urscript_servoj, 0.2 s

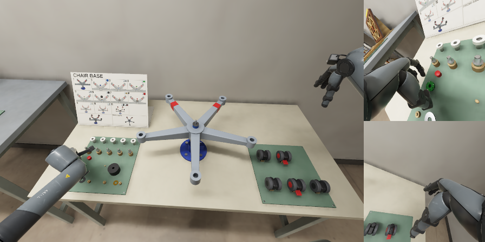R joints -2 70 22 108 50 -87 39, 499 -578 371, 0 -1 -100, 82 -57 0, 96, tips 17 -13 122, 29 106 123, 6 107 125, -18 107 121. L joints 15 47 -37 85 11 -59 77, 592 386 27, 1 0 -100, -81 -58 -1, 22, tips 18 -20 108, 26 -73 109, 6 -43 75, -13 -40 67. Torso joints 680. Base. Head -10 46. Camera 130 -14 711, 69 -12 -72, -18 -98 0
servoj([-0.0320, 1.2154, 0.3866, 1.8798, 0.8743, -1.5097, 0.6826]) # right
rq_move(0) # right
set_thumb([0.017, -0.013, 0.122]) # right
set_index([0.029, 0.106, 0.123]) # right
set_middle([0.006, 0.107, 0.125]) # right
set_ring([-0.018, 0.107, 0.121]) # right
servoj([0.2654, 0.8182, -0.6511, 1.4794, 0.1839, -1.0319, 1.3488]) # left
rq_move(197) # left
set_thumb([0.018, -0.020, 0.108]) # left
set_index([0.026, -0.073, 0.109]) # left
set_middle([0.006, -0.043, 0.075]) # left
set_ring([-0.013, -0.040, 0.067]) # left
set_torso([0.680])
set_base([0.000, 0.000, 0.0000])
set_head([-0.1764, 0.8007])

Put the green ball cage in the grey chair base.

servoj([0.2667, 0.8107, -0.6548, 1.4651, 0.1778, -1.0223, 1.3510]) # left
rq_move(196) # left
set_base([0.000, 0.000, 0.0003])
set_head([-0.1789, 0.8007])
